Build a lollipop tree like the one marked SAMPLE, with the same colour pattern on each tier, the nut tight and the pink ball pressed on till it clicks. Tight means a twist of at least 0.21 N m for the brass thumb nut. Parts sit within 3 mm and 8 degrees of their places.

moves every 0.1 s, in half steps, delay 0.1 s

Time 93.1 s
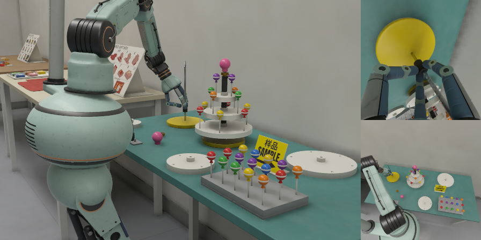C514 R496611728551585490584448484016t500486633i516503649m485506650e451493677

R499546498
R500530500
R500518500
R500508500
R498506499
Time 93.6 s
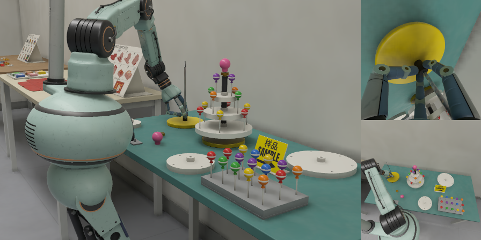C514 R496620729552585490583447483016t500486633i516504649m485506650e452502679

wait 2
Ri506504500m495504500
Ri509505499m492505499
Rm491504499
Ri509506499m490505499
Ri507506499m493505499
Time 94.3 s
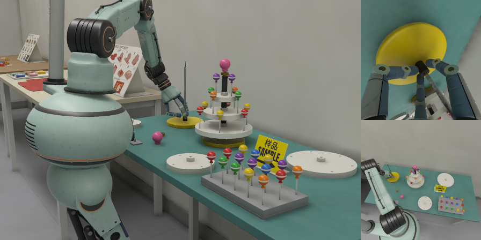C514 R495621728552585490584448484026t500486633i522508648m479511649e452502680

Ri504505499
Ri501504500
Ri500502500m500501499
Rm500501499
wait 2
R487486502
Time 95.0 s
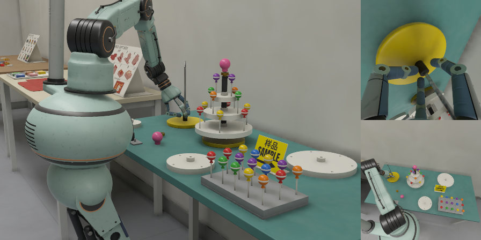C514 R495621728551585490584448484036t500486633i528515647m472516647e452502680

R474468505
R460452507
R450440506
R450428485
R460420457502502501500
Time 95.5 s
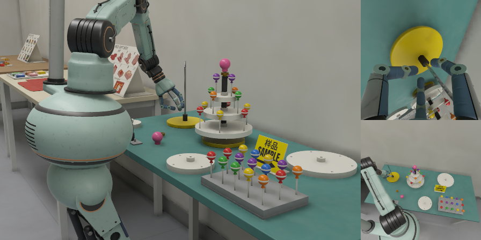C514 R487611730552585491584448484037t500486633i528515647m472516647e447494678

R483424422502504501500
R506436395502506501500
R519446385502506501500
R527452381502506501500
R530456377502508501500
